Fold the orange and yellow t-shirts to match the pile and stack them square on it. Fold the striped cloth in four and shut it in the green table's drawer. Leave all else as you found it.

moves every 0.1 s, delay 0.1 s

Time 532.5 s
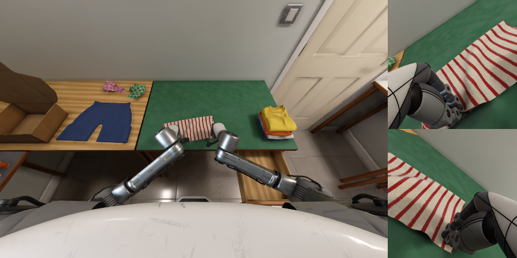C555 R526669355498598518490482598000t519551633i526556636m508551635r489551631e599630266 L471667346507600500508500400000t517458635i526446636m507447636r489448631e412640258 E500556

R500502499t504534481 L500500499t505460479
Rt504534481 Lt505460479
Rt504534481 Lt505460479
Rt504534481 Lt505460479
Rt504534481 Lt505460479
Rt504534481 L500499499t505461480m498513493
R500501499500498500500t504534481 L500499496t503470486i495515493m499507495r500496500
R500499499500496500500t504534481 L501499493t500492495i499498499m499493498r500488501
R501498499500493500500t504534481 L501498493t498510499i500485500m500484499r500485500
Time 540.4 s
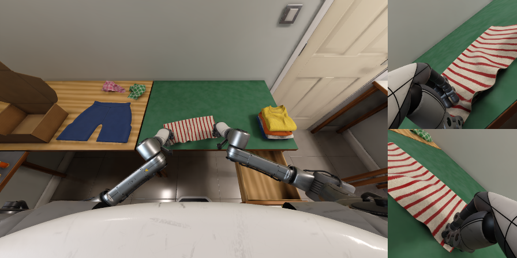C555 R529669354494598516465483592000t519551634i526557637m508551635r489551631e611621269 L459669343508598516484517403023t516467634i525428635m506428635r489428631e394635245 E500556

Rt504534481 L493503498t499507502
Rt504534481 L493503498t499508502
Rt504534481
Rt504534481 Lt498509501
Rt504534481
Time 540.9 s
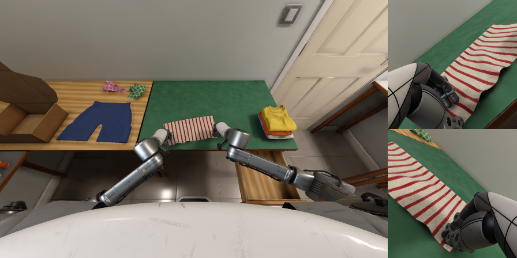C555 R529669354494598516465483592000t519551634i526557637m508551635r489551631e611621269 L457669343508598516484517403024t516468634i525428635m506428635r489428631e392634244 E500556

Rt504534481 L499503499
Rt504534481 L498503499t498510502
Rt504534481 L496503498
Rt504534481 L495503498
Rt504534481 L494503498
Rt504534481 L495503498
Rt504534481
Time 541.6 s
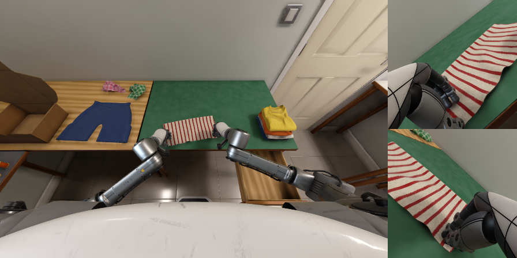C555 R529669354494598516465483592000t519551634i526557637m508551635r489551631e611621269 L455668343508598516484517403027t515471635i525428635m506428635r489428631e391633244 E500556

Rt504534481
Rt504534481
Rt504534481
Rt504534481
Rt504533481i493476489 Lt499509500i500499500m500499500r500499500
R500495500t502524487i494481492m498494496r500504501 L499497498t498512500i500496500m500496500r500496500
R500487500t498499498i499501499m499509500r500515501 L499489498t498513500
R500481500500502500500t496479501i498515500m500519501r500519500 L499482500500502500500
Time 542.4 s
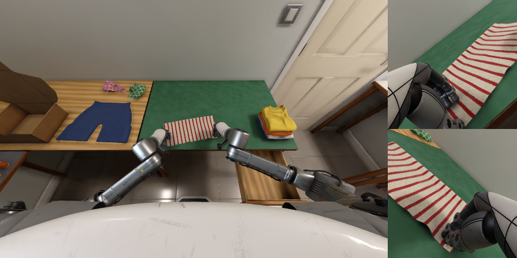C555 R529669354494599516465483592000t519552633i528556636m508551635r489552632e611621269 L455668342507599515484516403033t514475634i525426635m506427635r489426632e391633243 E500556

R501479499499503500500t496478502i496520500m500522501r500520500 L500479502499504500500t501496500
R503480500498505501500t496478502i500517500r500512499 L501479508498508500500t501492500
R505481502497506501500i499507499m499508500 L502480515497511501500
R508482504496508501500 L502481525496513502500
R511482506496509501500 L504481532495515502500
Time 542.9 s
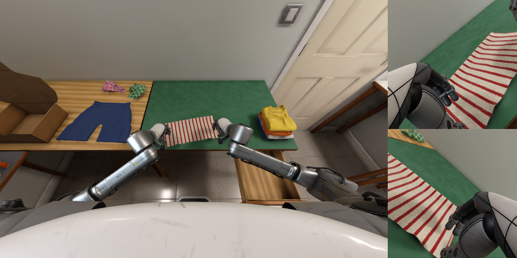C555 R530659355494599514471485595032t515527635i526576636m507575636r489576631e612619271 L456659346508599512474514404036t514476635i525424635m506424635r489424632e385629253 E500556

R513484506495509501500e503492511 L505482535495515501500t500499500
R513484506495509501500e503492511 L505483535495515501500
R512483505496510501500e500494510 L506483534496515501500
R510484504497511501500 L507482532497515500500
R509484505497510500500 L508484530498515500500
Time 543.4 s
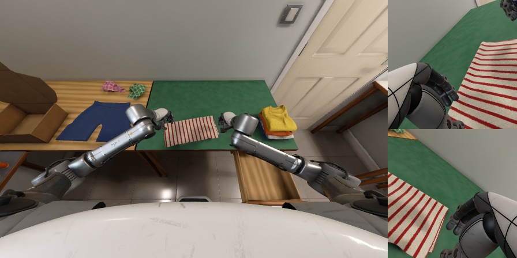C555 R536651357493600507487492599034t514526635i525575635m507576636r489577631e613616275 L458651362507600502449505414035t514475635i525424635m506424635r489424632e379615279 E500556

R509486505497510500500 L509486529498515499500
R508486505497510501500 L510487529499514499500
R508488504498509501500 L511488528499513500500
R507489504498509501500 L511490525499512500500
R506490504498508500500 L511491523498511500500
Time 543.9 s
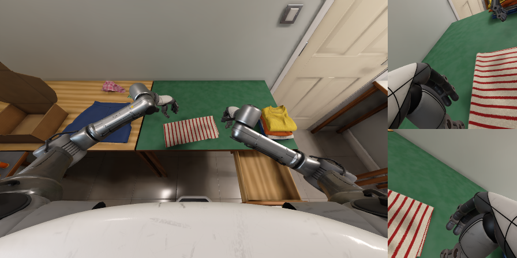C555 R541644360492600503505497600034t514526635i525575635m507576636r489577631e611615278 L463644377506600496429502429035t514475635i525424635m506424635r489424632e382602297 E500556

R505491504498507500500 L510492520499509500500
R504493503498506500500 L509493517499508500500
R503496501 L505496510500505500500
L502497503
hold
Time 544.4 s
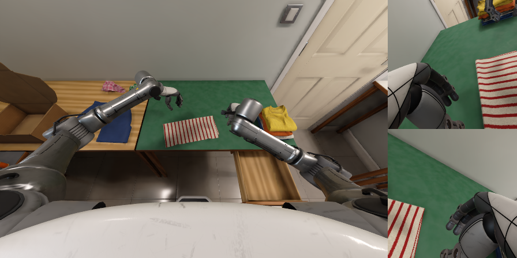C555 R543641362492600501516501599034t514526635i525575635m507576636r489577631e609615281 L467641387505600493419500441035t514475635i525424635m506424635r489424632e388595309 E500556

hold
hold
hold
B500501498
B498507492
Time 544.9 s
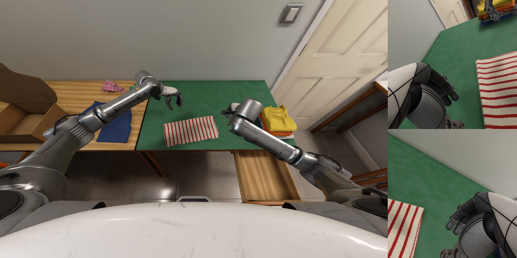C555 R543641362492600501516500599034t514526635i525575635m507576636r489577631e609615281 L467641387505600493419500441035t514475635i525424635m506424635r489424632e388595309 E500556

B495517481
B493527468
B491537457
B489546447
B488554438
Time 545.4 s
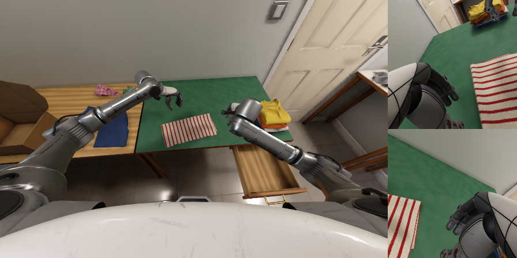C555 R543641362492600501516500599034t514526635i525575635m507576636r489577631e610615284 L467641387505600493419500441035t514475635i525424635m506424635r489424632e388595307 E500556

B487560430
B487565424
B486569419
B486571416
B485571416
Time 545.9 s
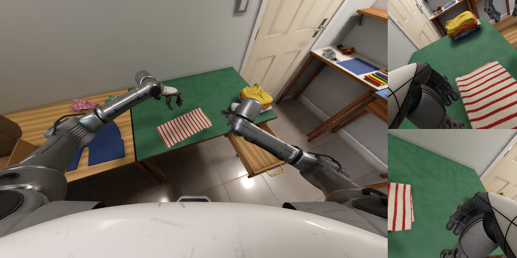C555 R543641362492600501516500599034t514526635i525575635m507576636r489577631e611615286 L467641387505600493419500441035t514475635i525424635m506424635r489424632e389595307 E500556

B485570418
B486568421
B487563426
B488557433
B489550441
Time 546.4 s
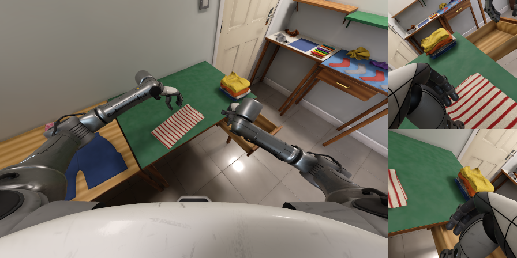C555 R544641362492600501516500599034t514526635i525575635m507576636r489577631e611615285 L468641387505600493419500441035t514475635i525424635m506424635r489424632e390595308 E500556

B490543450
B492533461
B494523473
B496512485
hold
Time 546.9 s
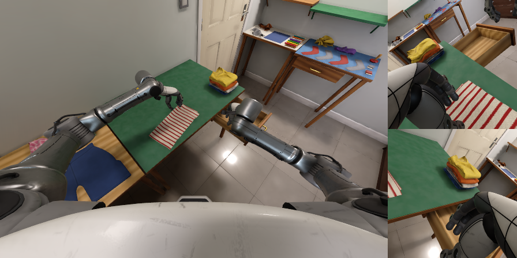C555 R544641362492600501516500599034t514526635i525575635m507576636r489577631e611615282 L468641387505600493419500441035t514475635i525424635m506424635r489424632e389595309 E500556

hold
hold
hold
hold
hold
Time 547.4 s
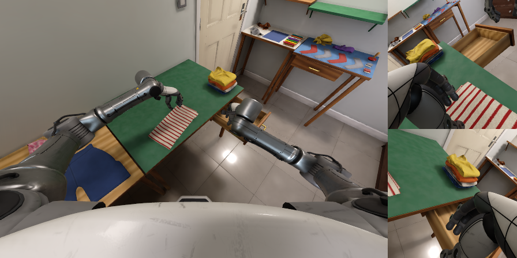C555 R543641362492600501516500599034t514526635i525575635m507576636r489577631e609615281 L467641387505600493419500441035t514475635i525424635m506424635r489424632e388595309 E500556

R500504499e499505501 L500504499e502505502
R501513499e499513501 L501513499e502514502
R500521499e499521501 L501520499e502521501
R500522499e499522502 L500522499e502523501
R500518499e499519502 L499517499e501519502
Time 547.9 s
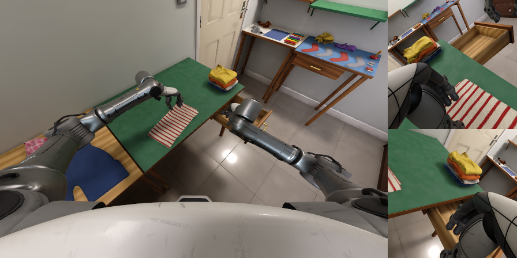C555 R543641362492600501516500599034t514526635i525575635m507576636r489577631e609614281 L467641387505600493419500441035t514475635i525424635m506424635r489424632e388594309 E500556

R500509499e499512502 L499510499e501511502
Re499504502 L500502499
hold
hold
hold
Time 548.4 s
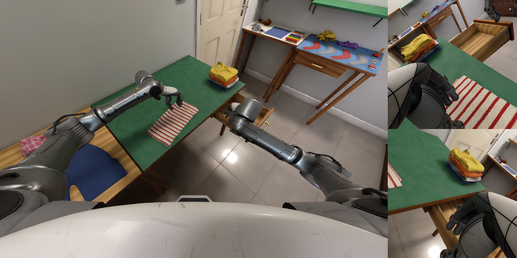C555 R543641362492600501516500599034t514526635i525575635m507576636r489577631e609615281 L467641387505600493419500441035t514475635i525424635m506424635r489424632e388595309 E500556

R491500507500501500500m500499500r500499500 L499499505500499500500
R483500515t500498500i500502501m500502500r500501500 L499499510t500501499i500498500m500498500r500498500
R476499522500502501500 L499499515499498500500
R473500524500503501500i500501500 L499500517499497500500t500501500i500499500
R471499526500503501500 L499499519499497500500
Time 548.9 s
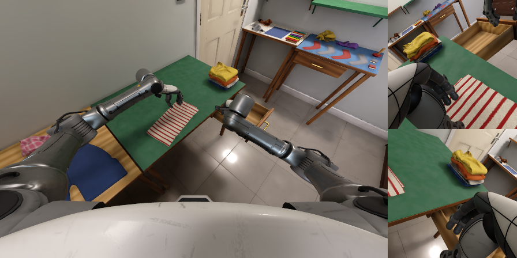C555 R535641370491600501519501598037t514524634i525577636m507578636r489578631e600616289 L467641393506600492421500439037t514476634i525422635m507422635r489422632e391594312 E500556

R470499526500503501500 L500499519499497500500
R469499527500503502500e468496527 L501499519499497500500
R468500528501503502500e467494526 L501499520500497500500
R469500528501504501500e466493525 L502500520500497500500
R469501526501504501500 L502500519499496500500
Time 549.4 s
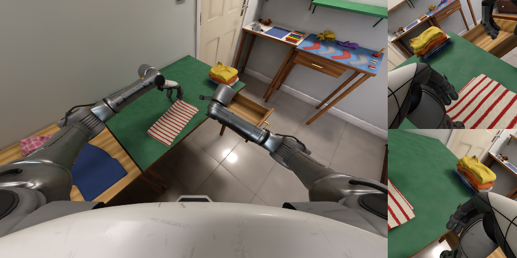C555 R520641383489599500524502597037t514524634i525577635m507578636r489578631e587615300 L467641402506599490423499436037t514476634i525422635m507422635r489422632e397592316 E500556

R470501525500504502500 L504501518499496500500
R472501524500504502500 L504500518499496500500
R475501522501504502500 L506501516499496500500
R476503520501503502500 L506501514
R478505518501502501500 L507504512500498501500
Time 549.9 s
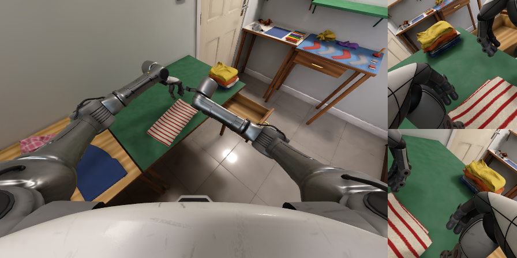C556 R506643396487599501530504595037t514524634i525577635m507578636r489578631e570612310 L469643411508599488428497431037t514476634i525422635m506422635r489422632e407589322 E500556

R480508516500502501500 L507508511500498501500
R484516513 L507516509
R486523511 L507522507500499501500
R489525508500500501500e484497503 L506524506
R491522506e487497503 L506522504500500501500
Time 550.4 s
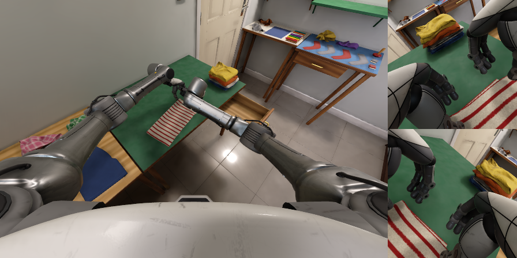C556 R496651403486599500532505595037t514524634i525577635m507578636r489578631e557609314 L473651417507599487430495429037t514476634i525422635m506422635r489422632e417588326 E500556

R495513503 L504512502
hold
L499498498
hold
R501499499
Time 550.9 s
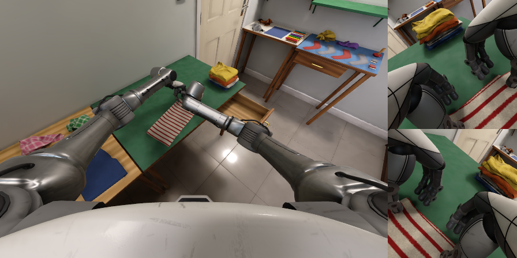C556 R494655405485599500532505595037t514524634i525577635m507578636r489578631e554609314 L474655418506599487429495429037t514476634i525422635m506422635r489422632e424588327 E500556

hold
R502499499 L501498498
R502499499 L502498497
L501498497
hold
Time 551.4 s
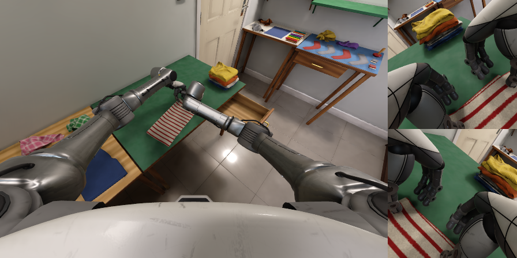C556 R495656405485599500532505595037t514524634i525577635m507578636r489578631e555609314 L474655418506599487429495429037t514476634i525422635m506422635r489422632e423588327 E500556

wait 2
R501501499 L501501498
R501503499 L501503498
R500505499 L501505498
R500505499 L500505498
R501505498 L500505498
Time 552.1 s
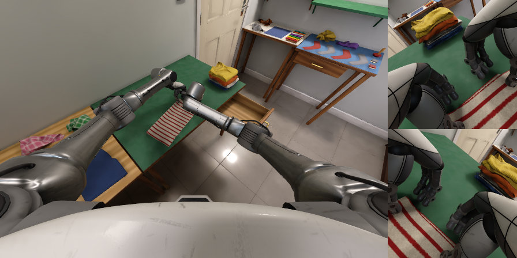C556 R495657405485599500532505595037t514524634i525577635m507578636r489578631e554609314 L474657418506599487430495429037t514476634i525422635m506422635r489422632e424589327 E500556

R501504498 L500504498
hold
hold
R500500499 L500499497
hold
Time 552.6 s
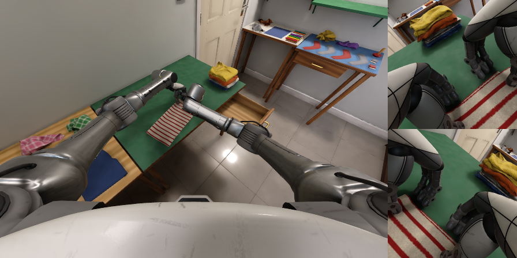C555 R495659405485599500532505595037t514524634i525577635m507578635r489578631e554610313 L474659418506599487429495429037t514476634i525422635m506423635r489422632e426589327 E500556

hold
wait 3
L500499497
hold
hold
hold
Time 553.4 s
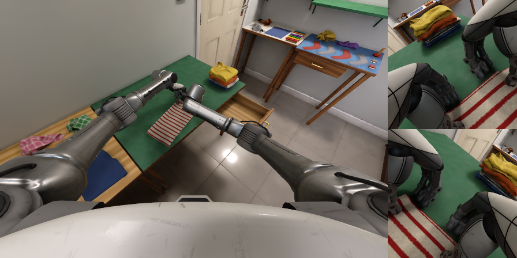C555 R495659405485599500532505595037t514524634i525577635m506578635r489578631e554610313 L474659418506599487429495429037t514476634i525422635m506422635r489422632e425589327 E500556

L500500498m500500501
R500501499m500499500 L500501497
R500502499 L500501497
hold
hold
L500502497
R500502498m500500501
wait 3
R500503499
hold
Rm500501501 Lm500499501
hold
hold
R499502497t501505500i500496500m500497501r500497500 Lt501496500i500503500m500503500r500504500
R499502496498500501500t501506500i500495500m500496501r500495500 L498501496498500501500t501494500i500505500m500505500r500505500
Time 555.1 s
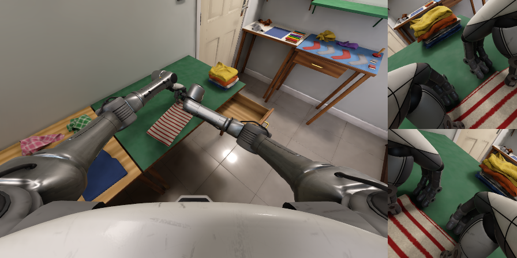C555 R495659405485599500532504595037t514524634i525577635m507577635r489578631e554610314 L474659418506599487429496429037t514476634i525422635m506422635r489422632e425590327 E500556

R499502495497500501500t501506500i500495500m500495500 L497501495i500505500r500506500
R499502495497500501500t501505500i500495500m500495500r500495500 L497501495498500502500t501495500i500505500m500504500r500506500
R498502495497500501500t501504500i500495500m500496500r500495500 L497501495498500502500t501496500i500505500m500504501r500506500
R499501495t501504500i500494500m500496501r500495500 L497500494498500502500t501496500i500505500r500506500
R499501495498500501500t501504500i500494500m500497501r500495500 L497501494498500502500t501496500i500505500m500503501r500506500
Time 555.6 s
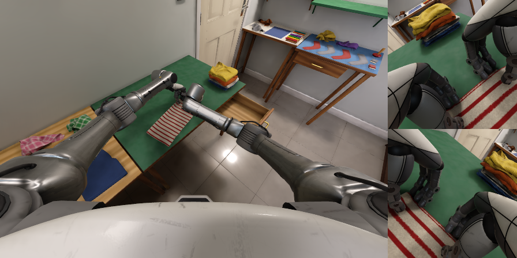C555 R494659404485599497532507594021t516532634i525569636m507571634r489570631e554610314 L473659417504599485429493430022t515468634i525430635m506429635r489431632e425589327 E500556

R499501495497499501500t501505500i500494500m500497501r500495500 L497501495498500502500t501496500i500505500m500504500r500506500
R499501495t501505500i500494500m500496501r500495500 L498501495497501502500t501496500i500505500m500504500r500506500
R499500495498500501500t501505500i500494500m500496501r500495500 L498501495t501496500i500505500m500504501r500506500
R499500495498500501500t501504500i500494500m500496501r500495500 L498501495498500501500t501496500i500505500m500503501r500506500
R499500495497500501500t501504500i499493499m500496500r500495500 L497501494498500501500t501496500i500506500m500503501r500506499
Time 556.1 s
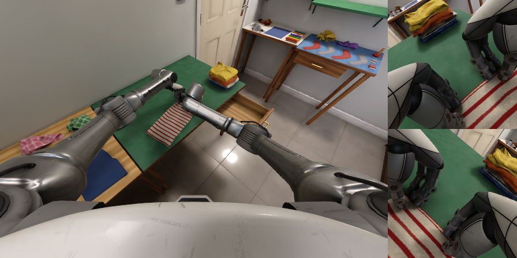C555 R493659401483598494531511594005t517540634i525559636m507563635r489561631e554610313 L471659416502598482429489430007t517461634i525439636m506437635r489442632e425589327 E500556

Rt501504500i499493499m500495500r500495500 L497502494t501496500i500506500m500503501r500506499
R500501497t501504500m500495500r500495500 L498502496499500501500t501496500i500506499m500503501
Rt501505500m500496500r500495500 Lt501496500i500506499m500503501
Rt501506500m500496501r500495500 L500501497t501496500m500503501
R500501499t501507499m500496500r500497500 L500502497t501495500m500503501
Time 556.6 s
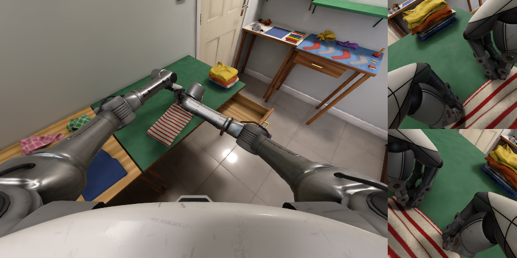C555 R493659400483598492531514594000t517543635i525554636m507556635r489554631e554610313 L470659415500598481429487431000t517457635i526446636m506443634r489448631e425589327 E500556

R500502499m500496500 L500503497t501493500i499503499m500504501
Rt502518493i498490496m500497498 Lt501493499m500504501
Rt504531486i495483492m499494496 Lt502489496i498505498m500501499
Rt505540478i493477488m499491494 Lt503474490i496513494m500505497
Rt505538479i491479489 Lt505462482i494520490m499508495
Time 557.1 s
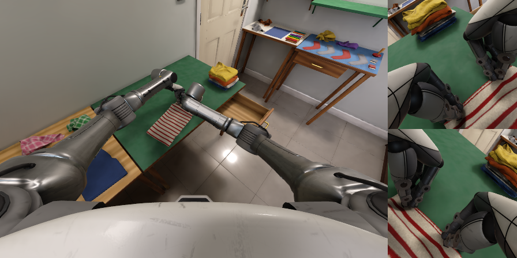C555 R493659401483598492531514594000t518548635i528554636m506552634r489551631e553610313 L471659415500598481429486431000t517455636i526446636m506447635r489448631e425588327 E500556

Rt504534481i491479490m499494497 Lt506458479i493522489m499510495
Rt504533481 Lt505461479
Rt504532481 Lt505463480
Rt504532482i492475488 Lt505464480
Rt504532482 Lt505464480
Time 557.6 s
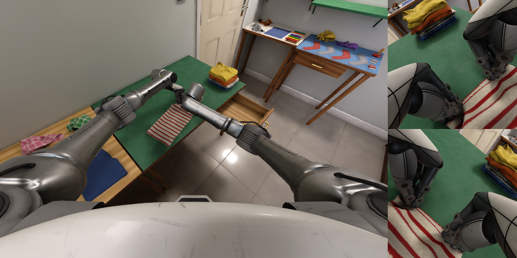C555 R493659401482598492531513594000t519553633i527557637m505546631r489551631e554610314 L470660415500598480429486431000t519449634i526444636m506450633r489448631e425588327 E500556

Rt504532482 Lt505464480
R501500499t503530483i492477489m500499499r500501500 L501501497t504466482i493523489m499505497r500499501
R501495499t500511494i496491496m501511503r500510501 L501496497t500486493i497507497m500492501r500489502
R501489500t495479502i498515500m501531505r500528502 L501490498t496518500i499485500m501473503r500477502
R501484499t493461502i498528499m501535505r500531501 L500485498t495532500i499472499m501467504r500468500
R500483498t494466502i499527499m501530502r500519499 L499482497t494535501i501476500m501471502r500478499
R499484496501501500500t496478499i499517499r500510498 L498484495501499499500t496523500i499482499
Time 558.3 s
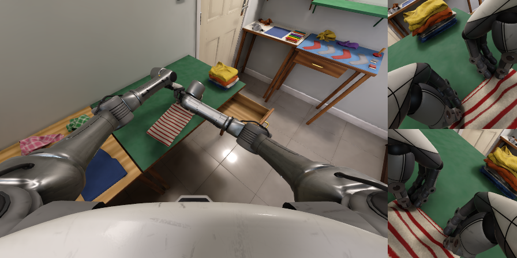C556 R493656400483598491531514594021t516536635i526571636m506574636r489577633e554609313 L471657414500598480429486431019t516463634i526430636m506427636r489425633e422588326 E500556

R496486493502501499500m500506499r500507499 L496486492502499498500m500494499r500494499
R492488488503501498500 L492488487503498498500
R488489483504502498500i500501500 L488489482503498497500
R485490479504502498500 L485489477503498497500
R484492477504502498500 L484491475503499497500
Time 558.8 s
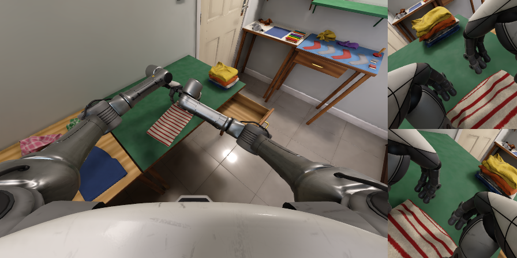C556 R490649396484599496533509594058t513514634i525588636m507588635r488589632e554611312 L467650410503599484431491428058t513486634i525412635m507412635r489411631e410591322 E500556

R484495477503501498500 L485494476503499497500
R486498478502501499500e494505495 L486498478502499497500
R487500479502500499500 L487500479
R488501481 L489502480500500499500
R489504481501500499500 L489504480
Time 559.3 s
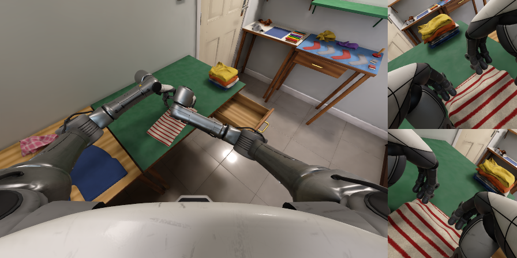C555 R483647386487599502536503593059t513514634i525588636m507588635r488589632e551615309 L460648399508599490432498427058t513486634i525412635m507412635r489411631e394597311 E500556

R490505481 L489505481500500499500
R490506481501500500500 L490506482
R491507483502500500500 L491507483501500499500
R492508484 L492508484
R493508485501500499500 L493508485
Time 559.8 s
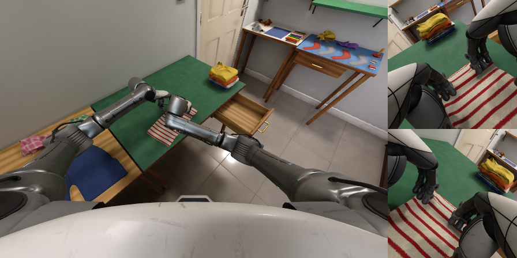C555 R477650377488599505536500593059t513514634i525588636m507588635r488589632e548619304 L454651390509599491432499427058t513486634i525412635m507412635r489411631e386600303 E500556

R494508487 L494508488
R495507490 L495507490500500500500
R498504494 L498503494
R500500497 L500501497
hold
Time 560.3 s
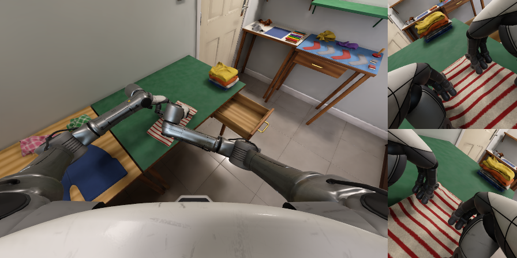C555 R474654372489599506536499593059t513514634i525588636m507588635r488589632e547621301 L451654385510599491432500427058t513486634i525412635m507412635r489411631e382602298 E500556

hold
hold
hold
L501498500
hold
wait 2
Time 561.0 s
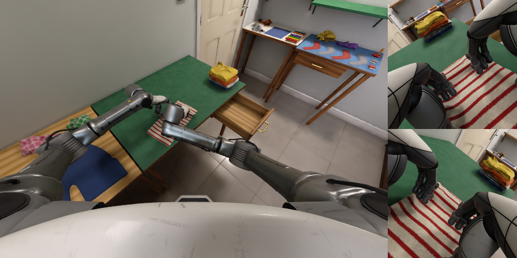C555 R474654371489599506536499593059t513514634i525588636m507588635r488589632e547621301 L451654385510599491432500427058t513486634i525412635m507412635r489411631e382602298 E500556

R501502499e502498502 L501502499
R501506499 L501505499
R501507499 L501506499
R501507499 L501506499
R501507499500500501500 L501506499
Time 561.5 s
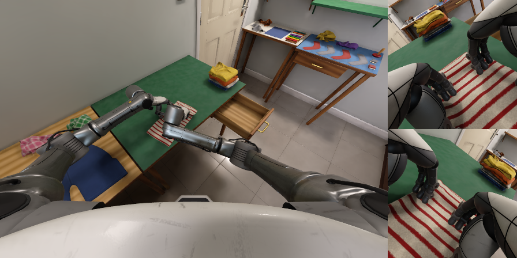C555 R474657371489599506536499593059t513514634i525588636m507588635r488589632e547621301 L451657385510599491432500427058t513486634i525412635m507412635r489411631e383603298 E500556

R501507499 L501505499
L501504499
L501501499r500501500
Lt500501500
hold
hold
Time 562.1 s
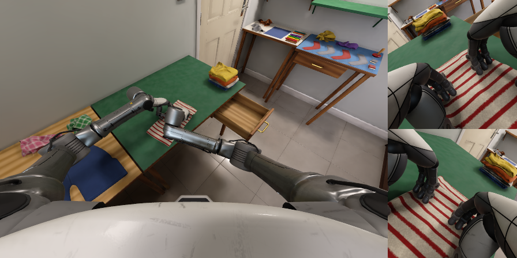C555 R474659372488599506536499593059t513514634i525588636m507588635r488589632e547622300 L452659385509599491432500427058t513486634i525412635m507412635r489411631e384604297 E500556

hold
R501501499 L501501499
R500502499 L501503499
R500503499 L501504499
R500503499499500500500m500500501 L501505498
Lm500499501
Lt500501499m500498501
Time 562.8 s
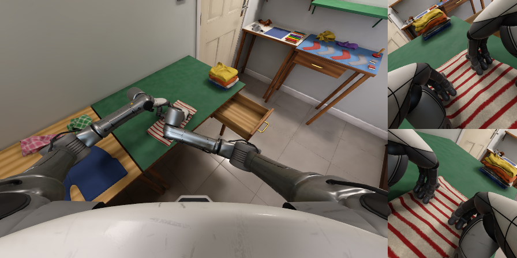C555 R474659372488599506536499593059t513514634i525588636m506589635r488589632e547622301 L452659386510599492432501427058t512487634i525412635m507413634r489411631e384605298 E500556

L500503499
hold
Rt500499500 Lm500498502
hold
Lt500500501m500497502
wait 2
Rm500499502 Lt500499500
Rt500503500i500497500m500497501r500497500 Lt500497500i500503500m500502501r500503500
Rt501505500i500495500m500495500r500495500 Lt501495500i500505500m500505500r500505500
Ri500495500m500495500r500495500 Li500505500r500505500
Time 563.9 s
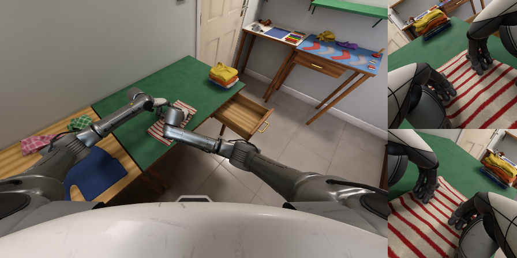C555 R474659372488599506536499593057t513514634i525587636m506588635r489588632e546622301 L452659386510599492432501427056t513486634i525413635m507413635r489412631e384605298 E500556

R501503499t501504500i500495500m500495500r500495500 L500503498t501496500i500505500m500505500r500505500
Rt501504500i500495500m500496500r500495500 Lt501496500i500505500m500504501r500505500
Rt501504500i500495500m500496500r500494500 Lt501496500i500505500m500504501r500505500
Rt501504500i500494500m500496501r500494500 Lt501496500i500505500m499504501r500505500
Rt501504500i500494500m500496501r500494500 Lt501496500i500505500m499505500r500505500
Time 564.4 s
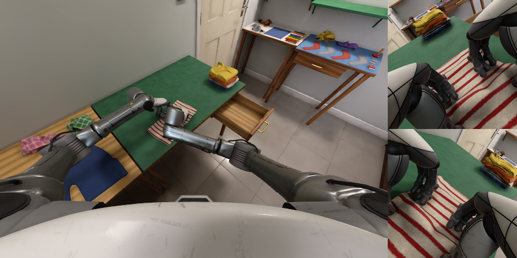C555 R474659372488599505536499593044t514520634i525578636m507583635r489579632e546622301 L452659386510599492432501427044t513481634i525422635m507419635r489421631e384604298 E500556

R501503499t501504500i500494500m500496501r500494500 Lt501496500i500505500m499505500r500505500
Rt501504500i500494500m500496500r500494500 Lt501496500i500505500m500505500r500505500
Rt501504500i500494500m499496500r500494500 Lt501495500i500505500r500505500
Ri500494500m499496501r500494499 Lt501495500i500505500m500504501r500505500
Rt501504500i500494500m500496501r500493499 Lt501495500i500505500m500504501r500506500
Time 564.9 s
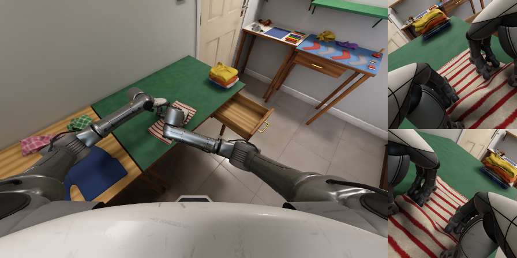C555 R473659372488599505535499594032t514525634i525568636m507577635r489570632e546622301 L452659386510599492432500427032t514476634i525430636m507425635r489428632e384604298 E500556

Rt501504501i500494500m500496501r500494500 Lt501495500i500506500m500504501r500505500
R502504499t501504500i500494499m500496500r500495500 Lt501495500i500506500m499504500r500506500
Rt501505500i500494499m499496500r500495500 L500504498t501495500i500506500m499505500r500506500
R502503499t501506500i500495500m499496500r500494500 Lt501495500i500506500r500506500
Rt501506500i500496501m500496501r500495500 L500503499t501495500i500506500m500504501r500506500
